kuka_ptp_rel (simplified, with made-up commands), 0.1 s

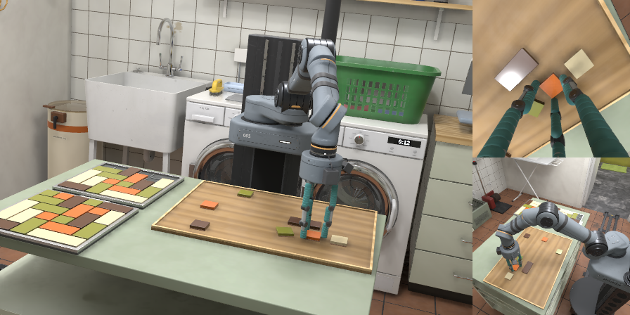R joints -49 26 49 79 -16 60 4, 575 285 29, 0 0 -100, -4 100 0, 49. Torso joints 705. Camera 1891 456 573, -92 -27 -27, -31 95 9

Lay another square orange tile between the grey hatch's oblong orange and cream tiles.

PTP_REL {A1 0.02, A2 -0.03, A3 -0.01, A4 -0.04, A5 -0.01, A6 0.07, A7 -0.01}
GRIP(39.4)
